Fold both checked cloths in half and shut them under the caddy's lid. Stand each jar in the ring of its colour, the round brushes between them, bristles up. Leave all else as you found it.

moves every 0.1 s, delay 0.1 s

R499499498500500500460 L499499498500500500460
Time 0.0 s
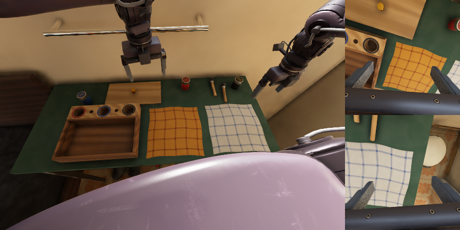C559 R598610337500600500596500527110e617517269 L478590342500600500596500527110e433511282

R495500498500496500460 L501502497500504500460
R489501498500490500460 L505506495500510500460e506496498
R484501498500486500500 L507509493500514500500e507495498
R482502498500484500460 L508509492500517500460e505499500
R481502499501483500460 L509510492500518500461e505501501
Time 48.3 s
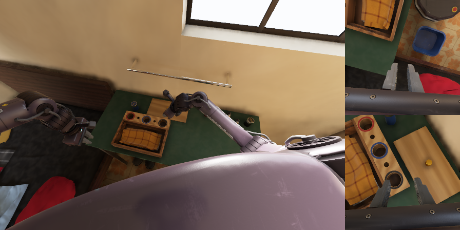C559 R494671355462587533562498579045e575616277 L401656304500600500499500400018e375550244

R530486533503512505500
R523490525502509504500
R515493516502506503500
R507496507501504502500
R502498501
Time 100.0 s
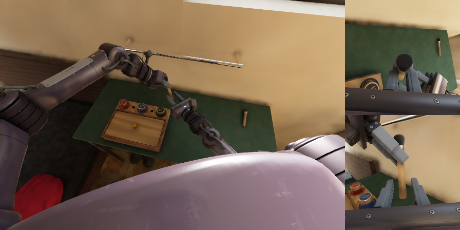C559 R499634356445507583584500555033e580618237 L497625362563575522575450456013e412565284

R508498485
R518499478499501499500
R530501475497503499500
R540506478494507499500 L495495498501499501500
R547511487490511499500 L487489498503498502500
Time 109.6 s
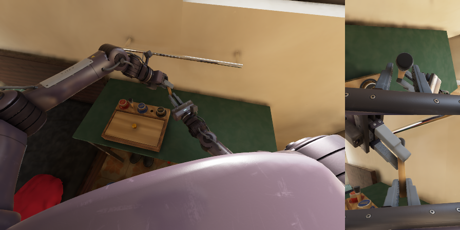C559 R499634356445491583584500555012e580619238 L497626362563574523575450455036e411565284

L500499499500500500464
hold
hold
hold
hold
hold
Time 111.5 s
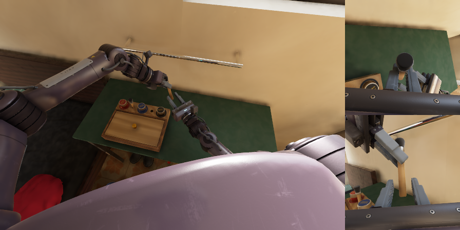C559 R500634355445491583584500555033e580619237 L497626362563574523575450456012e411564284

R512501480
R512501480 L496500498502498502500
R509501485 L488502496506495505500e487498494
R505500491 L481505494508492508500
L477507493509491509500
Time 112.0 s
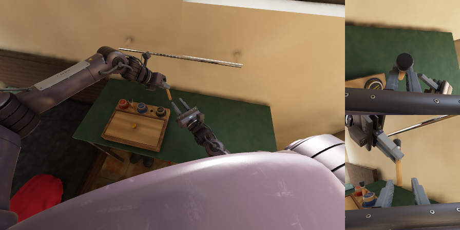C559 R505635347445491583584500555033e585615230 L493626361557576530579457457012e408564283

L477510493510490510500
L477515493510490510500
L478518493510490510500
L477520493510490510500
L477523492510490510500
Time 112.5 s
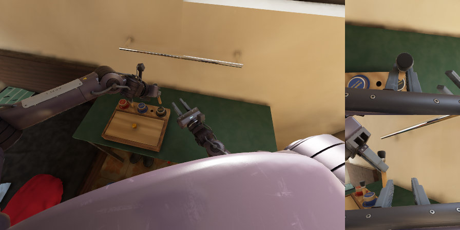C559 R505635347445491583584500555033e586614230 L481634358535577553592481467012e399567275

L477526493510491510500e494509491
L480524493509492508500e498508494
L486519495507493506500
L492512496504496504500
L497504498
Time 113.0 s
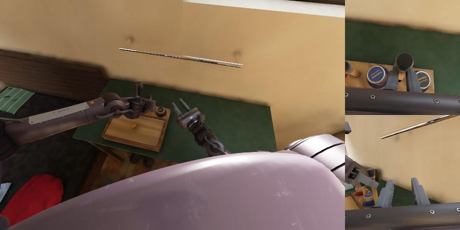C559 R505635347445491583584500555033e586614230 L471647355515571569598499480012e396572271

hold
hold
L500504499501500500500
L500508498
L500509498
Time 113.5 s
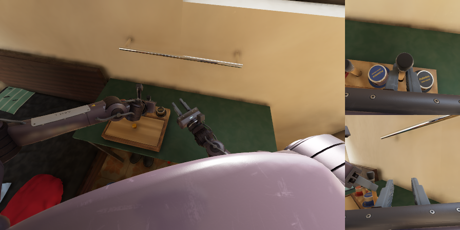C559 R505635347445491583584500555033e586614230 L470649355514570570598500481012e396573271

L500509499
L500512499
L500516499
L501518499e506506503
L500518499e506505503
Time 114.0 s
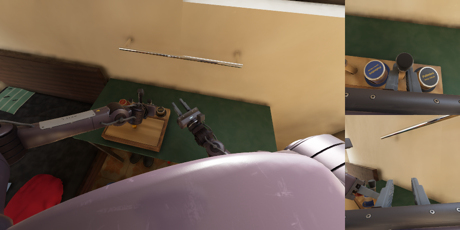C559 R505635347445491583584500555033e586614230 L470657355514570570598500481012e397576271

L500514499e505505502
L500510498
R500499498 L500505498
hold
hold
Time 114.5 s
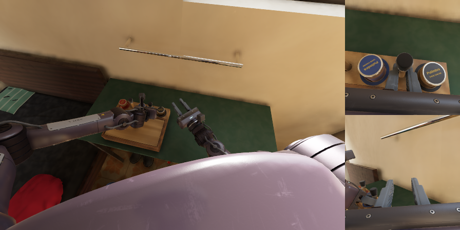C559 R505635347445491583584500555033e586614230 L470662355514570570598500481012e399578271

hold
L500499499500500500520
hold
hold
hold
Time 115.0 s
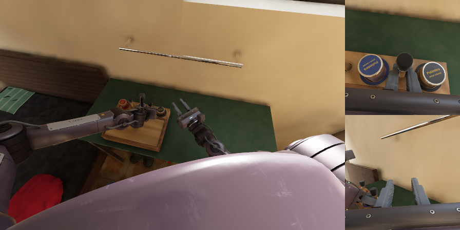C559 R505635347445491583584500555033e586614230 L470662355514570570598500481012e399578271

hold
hold
hold
L499496495
L498490490
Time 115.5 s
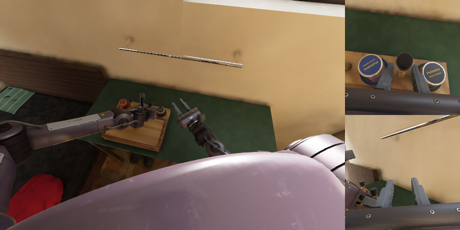C559 R505635347445491583584500555033e586614230 L470662355514570570598500481032e399578271

L497483483
L495478478
L495473476e482487488
L495469476e482485487
L496469477e484487487
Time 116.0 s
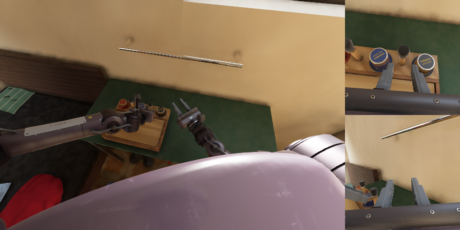C559 R505635347445491583584500555033e586614230 L468651344514570570598500481032e392574266

L496470479e487489488
L497476483e490491491
L498483489
L499490494
hold
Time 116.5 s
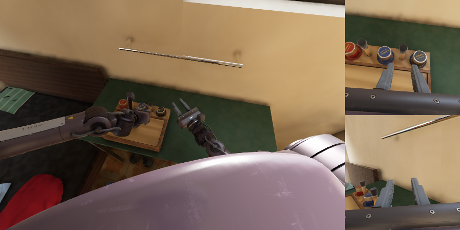C559 R505635347445491583584500555033e586614230 L467638336514570570598500481032e385568261

hold
hold
hold
hold
hold
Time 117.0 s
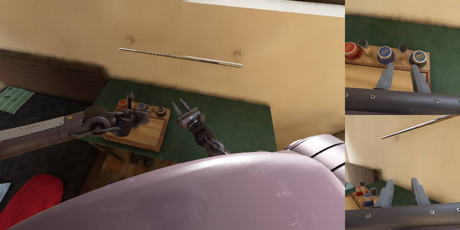C559 R505635347445491583584500555033e586614230 L466638335514570570598500481032e385568260

hold
hold
hold
hold
hold
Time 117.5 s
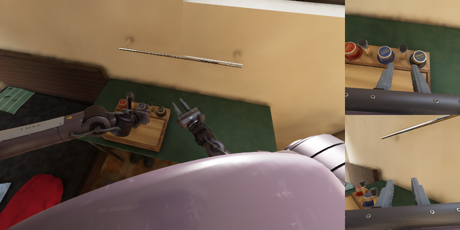C559 R505635347445491583584500555033e586614230 L466638335514570570598500481032e385568260

done
